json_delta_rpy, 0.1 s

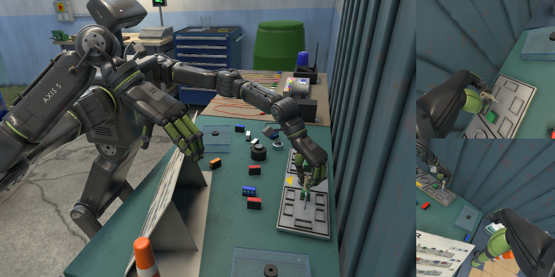R 381 -382 376, 0 0 -100, 100 0 0, 96, tips 15 -12 123, 21 106 124, 4 106 125, -13 107 122, -28 104 102. L 660 -87 125, 1 -2 -100, -86 51 -2, 8, tips 15 -34 124, 24 -56 125, 7 -57 125, -10 -43 56, -22 -41 51. Base. Camera 617 -826 660, -29 83 -48, 95 31 -5

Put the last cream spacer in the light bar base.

{"left": {"position": {"x": 0.3, "y": -0.8, "z": -1.8}, "grip": 0.00}}
